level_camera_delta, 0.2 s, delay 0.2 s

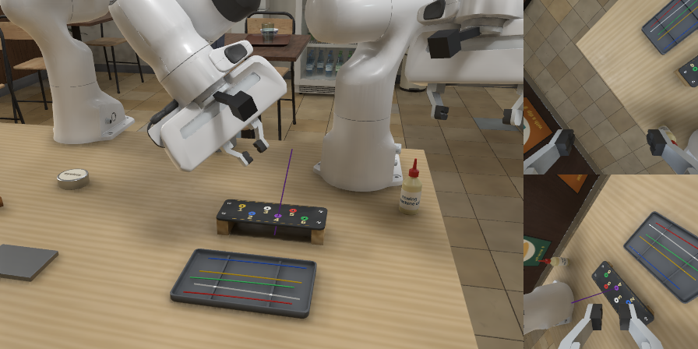R -17 266 652, 59 79 -14, -74 46 -49, 18. L 266 186 577, -14 93 -33, -63 18 76, 80. Camera 431, 0 42 91, 100 1 0

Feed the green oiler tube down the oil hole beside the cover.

R463535453559576486491 L500500500
